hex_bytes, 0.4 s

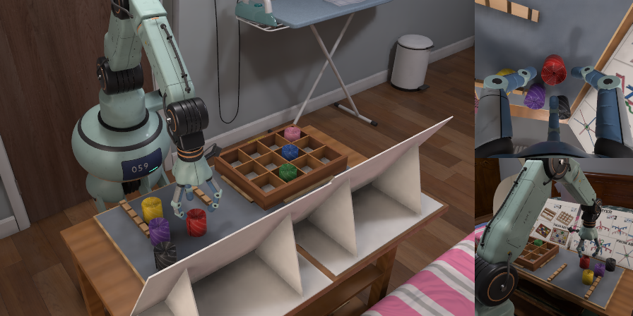R -114 770 921, 0 100 0, 37 0 -93, 63, tips 0 -40 147, 34 20 147, -34 20 147. Base. Camera 869, -1 56 83, 100 1 0

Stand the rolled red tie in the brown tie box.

80580894280080080091D8008218007E57ED8008227ED800800800800
